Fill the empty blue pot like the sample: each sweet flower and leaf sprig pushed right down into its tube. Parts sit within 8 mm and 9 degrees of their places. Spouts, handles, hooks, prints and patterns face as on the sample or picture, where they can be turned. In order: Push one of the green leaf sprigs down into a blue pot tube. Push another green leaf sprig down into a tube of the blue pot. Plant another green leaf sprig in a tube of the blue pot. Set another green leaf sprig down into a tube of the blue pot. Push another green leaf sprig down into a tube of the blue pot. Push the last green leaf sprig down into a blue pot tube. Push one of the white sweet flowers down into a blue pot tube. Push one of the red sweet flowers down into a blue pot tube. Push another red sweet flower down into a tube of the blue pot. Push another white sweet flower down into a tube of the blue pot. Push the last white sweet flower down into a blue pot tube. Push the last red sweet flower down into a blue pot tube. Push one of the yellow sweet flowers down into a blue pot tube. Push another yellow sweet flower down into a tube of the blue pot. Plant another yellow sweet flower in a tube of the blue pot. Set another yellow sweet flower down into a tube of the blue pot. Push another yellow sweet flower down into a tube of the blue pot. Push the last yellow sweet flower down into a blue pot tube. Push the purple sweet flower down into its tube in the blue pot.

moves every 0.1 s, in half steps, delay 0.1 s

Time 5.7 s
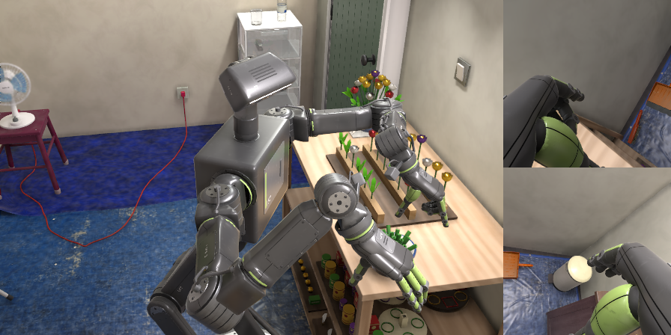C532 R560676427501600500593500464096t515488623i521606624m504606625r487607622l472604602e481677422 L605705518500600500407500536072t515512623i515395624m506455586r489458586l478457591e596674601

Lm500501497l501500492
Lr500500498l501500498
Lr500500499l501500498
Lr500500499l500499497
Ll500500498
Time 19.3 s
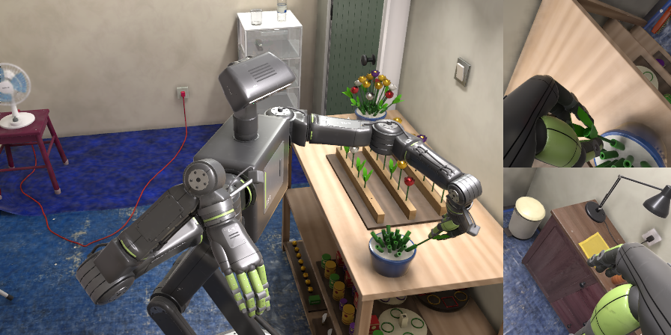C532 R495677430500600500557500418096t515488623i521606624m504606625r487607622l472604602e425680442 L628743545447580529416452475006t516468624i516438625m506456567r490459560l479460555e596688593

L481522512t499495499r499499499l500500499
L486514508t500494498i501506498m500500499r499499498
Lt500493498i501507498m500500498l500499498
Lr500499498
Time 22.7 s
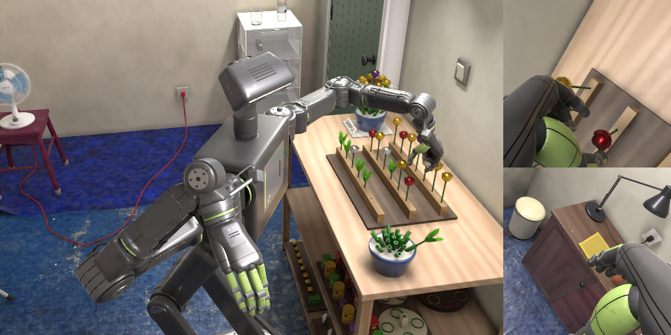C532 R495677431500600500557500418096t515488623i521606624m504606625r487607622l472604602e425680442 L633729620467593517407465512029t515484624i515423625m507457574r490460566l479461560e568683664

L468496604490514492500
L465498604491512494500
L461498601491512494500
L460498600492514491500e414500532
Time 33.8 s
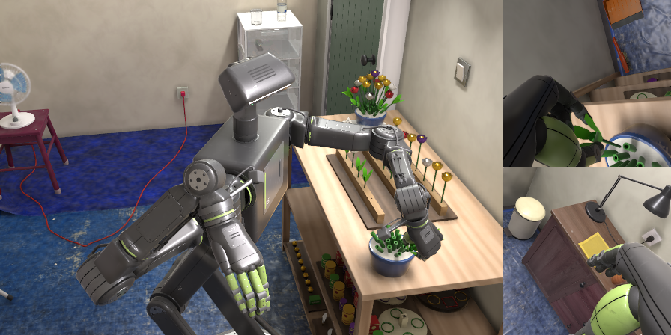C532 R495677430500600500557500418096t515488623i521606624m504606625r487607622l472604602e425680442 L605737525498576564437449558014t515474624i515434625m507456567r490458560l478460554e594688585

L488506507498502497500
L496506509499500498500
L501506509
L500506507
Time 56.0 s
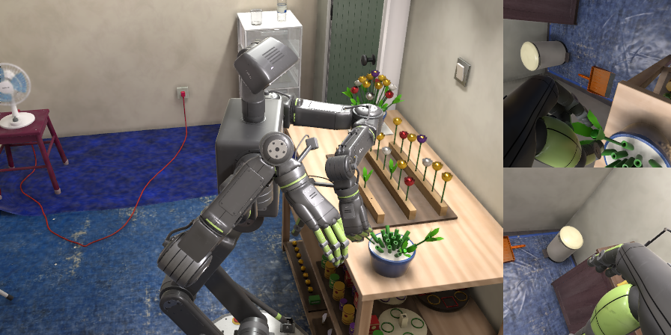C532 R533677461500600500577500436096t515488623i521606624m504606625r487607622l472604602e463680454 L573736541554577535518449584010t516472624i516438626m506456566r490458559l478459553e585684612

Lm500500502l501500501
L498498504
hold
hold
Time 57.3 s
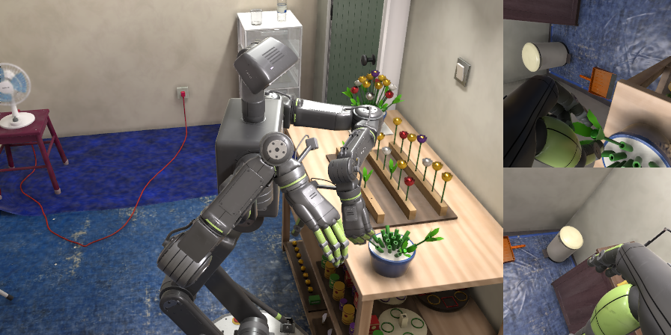C532 R533677461500600500577500436096t515488623i521606624m504606625r487607622l472604602e463680454 L575740542554578533519451585010t516472624i515437626m506456568r490459560l479460554e585687615

L504506507
L506506506
L503504505
hold
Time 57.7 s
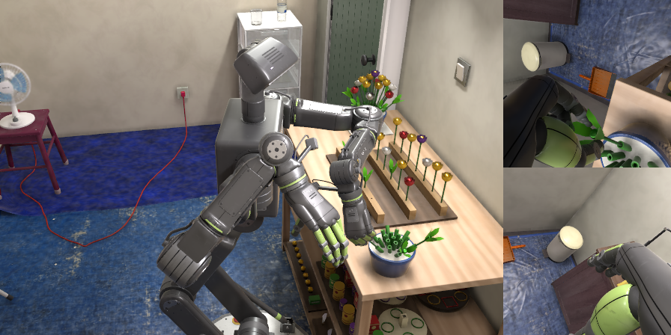C532 R532677461500600500577500436096t515488623i521606624m504606625r487607622l472604602e463680454 L576741543554578533519451585010t516471624i515438626m506456568r490459560l479460554e586687616

hold
hold
L503504505i501506498
L507510507t500495499i501507498m500500499
L512516509t500494499r500499499l500500499e501518509
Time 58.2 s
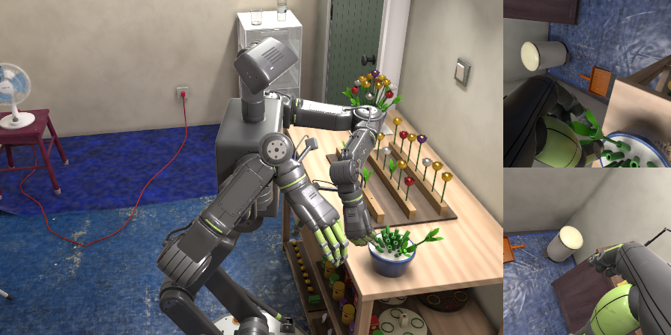C532 R532677461500600500577500436096t515488623i521606624m504606625r487607622l472604602e463680454 L577742543554577533519451585009t516471624i516439625m506456568r490459560l479460554e586688617

L515520512t500493499m500499498r499499498e499532510
L517522516e499532514
L517524516i501505499m500500499l500499499
L518524515i501506499m500500499r500500499
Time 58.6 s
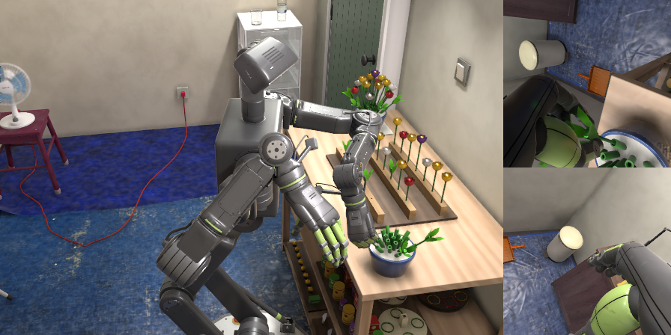C532 R532677461500600500577500436096t515488623i521606624m504606625r487607622l472604602e463680454 L579746545554578533519451585007t516469624i516440625m506455565r490458558l478459553e586693620

L518522515t500494499
L514514510t500494498
hold
hold
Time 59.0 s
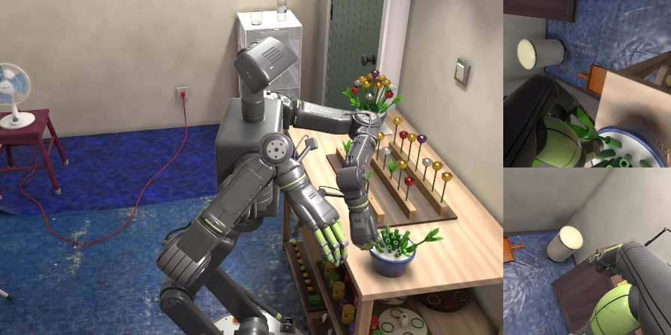C532 R532677461500600500577500436096t515488623i521606624m504606625r487607622l472604602e463680454 L582749546554578532519451585006t516470624i516441625m507455564r490458557l478459552e586695622

hold
L502502503t500497499i500502499
L502500503t500500501i500501500
L499498503t500502500i500498500
L498496501t500504500i500496500
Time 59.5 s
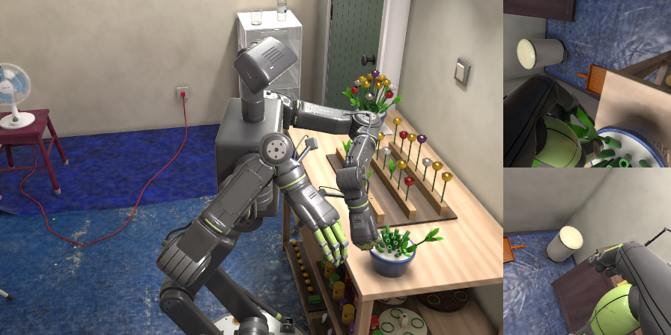C532 R532677461500600500577500436096t515488623i521606624m504606625r487607622l472604602e463680454 L582749546554578533519451585007t516470624i516441625m507455564r490458557l478459552e586695622

L497494499t500511500i500487500m500500502r500500502l500500501
L497492499t499515500i499483500m500501505r500500503l501502503
L494492499t499509500m500500504r500501504l500501503
L492492498m500500506r500500504l501502503
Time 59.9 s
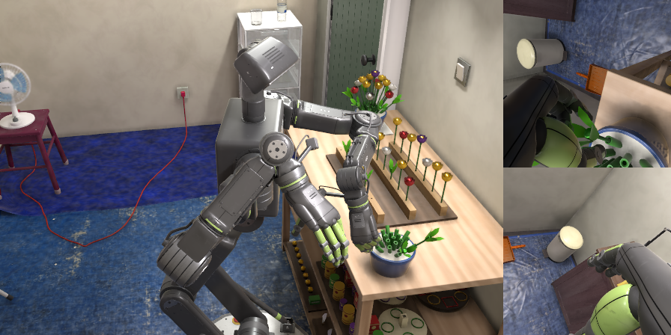C532 R533677461500600500577500436096t515488623i521606624m504606625r487607622l472604602e463680454 L582749546554578533519451585023t515480624i516429625m507456567r490458559l478459554e586695622

L492490498m500500505r500500502l501502503
L491484496r500500502l501501503
L482470490m500501502r500500502
L471454487
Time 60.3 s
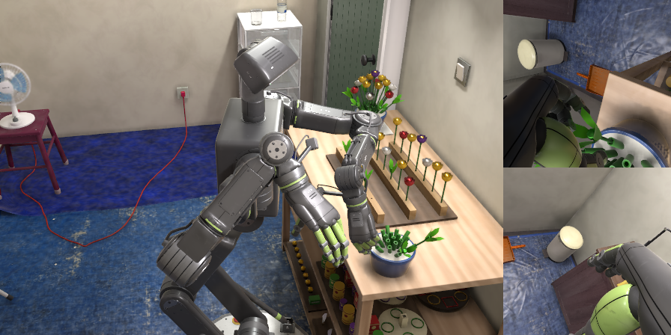C532 R533677461500600500577500436096t515488623i521606624m504606625r487607622l472604602e463680454 L580746545554578533519451585030t515484624i515422625m506456573r490458563l479462558e586693619

L465436505500500504500m500500501r500501501l500500501
L469424533498502508500r500501501
L486436569496504512500
L506454597494506518500r500501501
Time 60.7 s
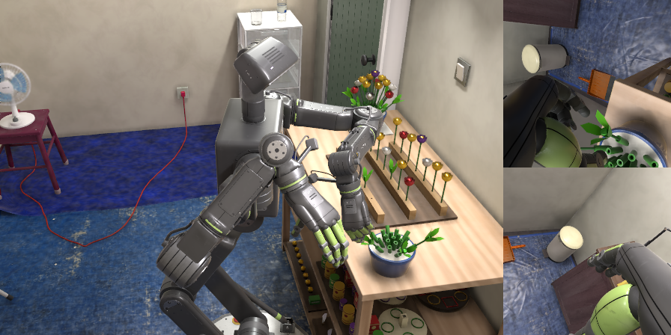C532 R532677461500600500577500436096t515488623i521606624m504606625r487607622l472604602e463680454 L573732548551580531522453585029t515484624i515422625m506456574r490459565l479461559e587687625

L519470611494506520500
L523478613493506519500
L524486612494506518500
L526490611495506519500
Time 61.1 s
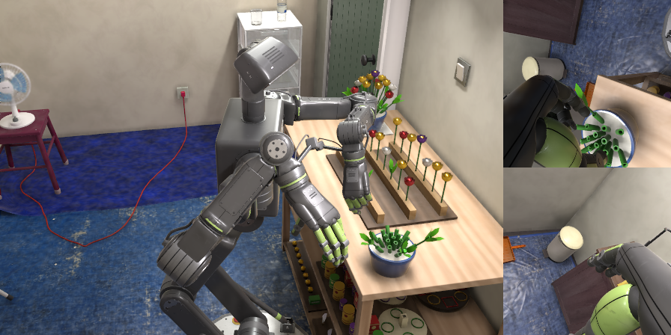C532 R533677462500600500577500436096t515488623i521606624m504606625r487607622l472604602e463680454 L576726568542587525531460586029t515484624i515422625m506456574r490460566l479461559e586689647

L528494610495506519500
L531498610493508519500
L531502610493508519500
L531504610494506518500
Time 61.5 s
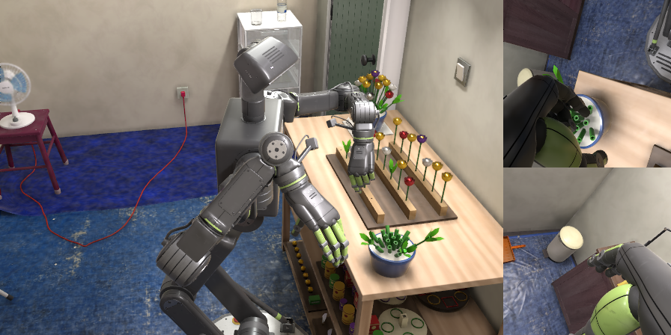C532 R533677461500600500577500436096t515488623i521606624m504606625r487607622l472604602e462680454 L582725592531593518541470586029t515484624i515422625m506456574r490460566l479461559e576693675

L532508609494506518500
L533512607492508517500e435500566
L531516608492508517500e439494557
L531522608493508516500e450500540
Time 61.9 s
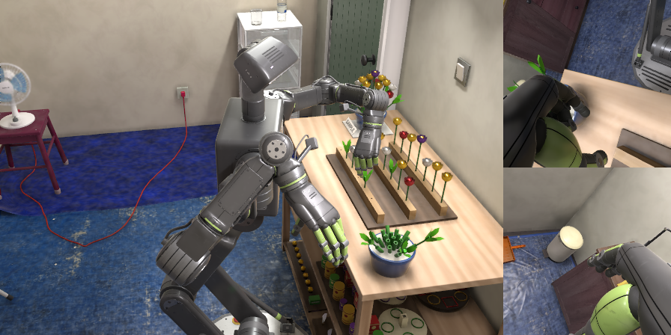C532 R532677461500600500577500436096t515488623i521606624m504606625r487607622l472604602e462680454 L588727615519598511549481585029t515484624i515422625m506456574r490460566l479461559e560694693

L532528605493508516500e460504530
L533536602492508517500
L531548592493508516500
L525558579494506513500
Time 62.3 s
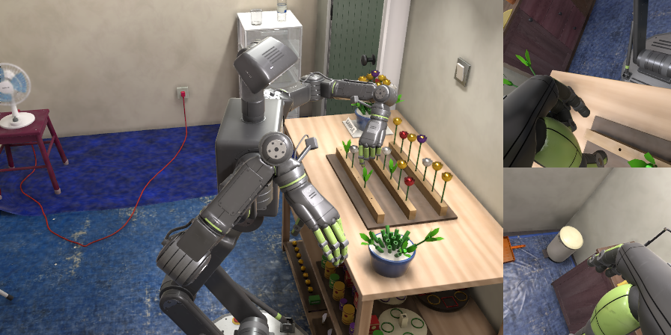C532 R532677461500600500577500436096t515488623i521606624m504606625r487607622l472604602e462680454 L596735640505600502556495583029t515484624i515422625m506456574r490460566l479461559e550696700

L515558552497504507500
L508548524499504503500
L501528506
L500508500502500499500
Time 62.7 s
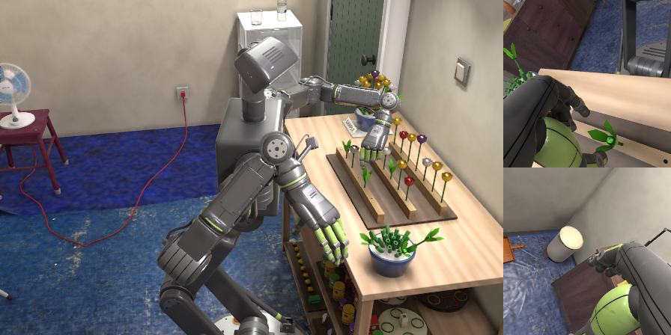C532 R533677462500600500577500436096t515488623i521606624m504606625r487607622l472604602e462680454 L599746650500600499558501581030t515484624i515422625m506456574r490460566l479461559e550698700

hold
hold
hold
hold
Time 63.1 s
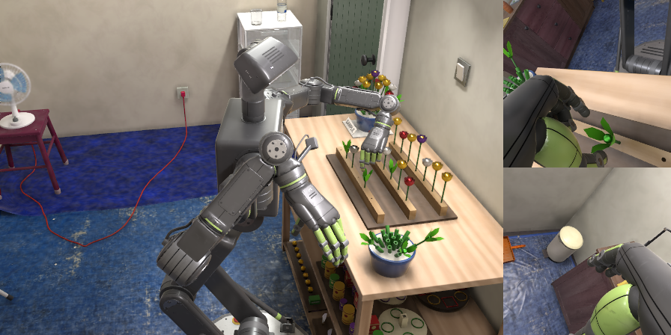C532 R533677461500600500577500436096t515488623i521606624m504606625r487607622l472604602e462680454 L599747650500600500558500581030t515484624i515422625m506456574r490460566l479461559e550699700

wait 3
L501514497
L500528496
L498534497
L500532500
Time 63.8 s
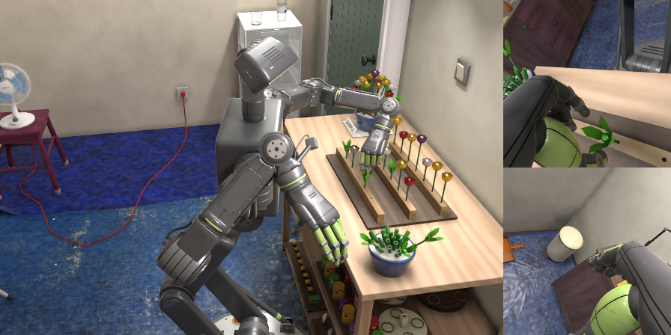C532 R533677461500600500577500436096t515488623i521606624m504606625r487607622l472604602e462680454 L599751649500600500558500581030t515484624i515422625m506456574r490460566l479461559e550701699

L498532501
L498526501
L500514500
L500504500
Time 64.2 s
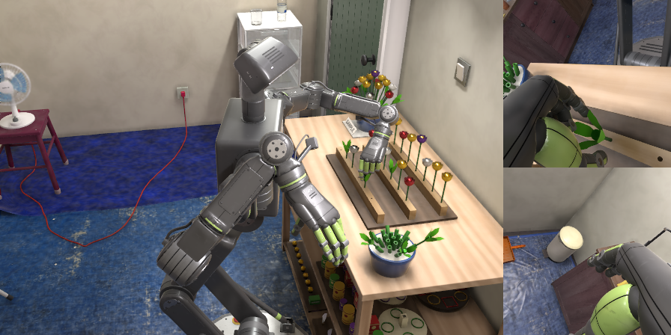C532 R533677461500600500577500436096t515488623i521606624m504606625r487607622l472604602e462680454 L599757649500600500558500581030t515484624i515422625m506456574r490460566l479461559e550702699

hold
hold
Lt500494500i500505500
Lt500488500i500512500
Lt500489500i500512500
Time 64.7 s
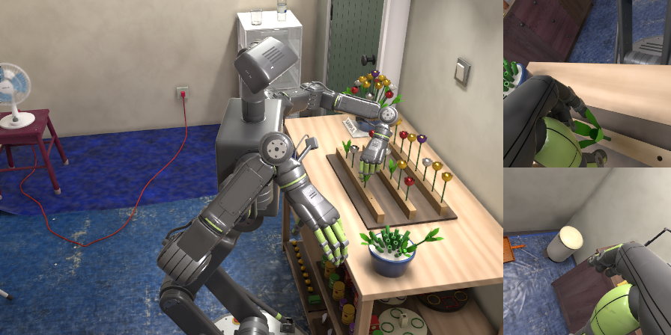C532 R533677461500600500577500436096t515488623i521606624m504606625r487607622l472604602e462680454 L599758649500600500558500581022t515479624i515428625m507456574r490460566l479461559e550703699

Lt500490500i500512500
Lt500491500i500505500
Lt500501500i500501500
Lt501498499i501506498m500500498r500500499l500499499
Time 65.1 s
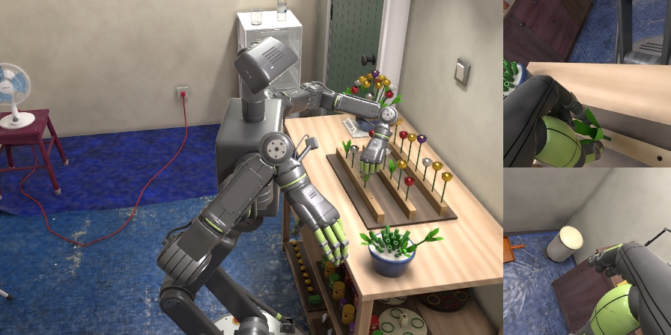C532 R533677461500600500577500436096t515488623i521606624m504606625r487607622l472604602e462680454 L599758649500600500558500581011t515471625i515434626m507456574r490460566l479461559e550703699

Lt501497498i501508497m500500497r500500497l501500497
Lt501492498i501509498m500500497l501500497
Lt500491498i501506499m500500497r500500497l501499497
L500494500m500500497r500500497l501500497
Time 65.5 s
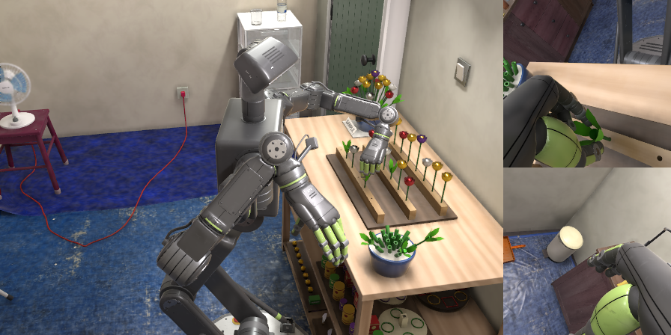C532 R533677461500600500577500436096t515488623i521606624m504606625r487607622l472604602e462680454 L599758649500600500558500581011t515472624i515437625m507456572r490460563l479461557e550703699

L500472500m500500497r500500497l500500498
L500446500i501507498m500500497r500500497l500500498
L500422496497500499500e501472506
L498408485493502500500t501494499m500500497r500499498l500499499e507470503
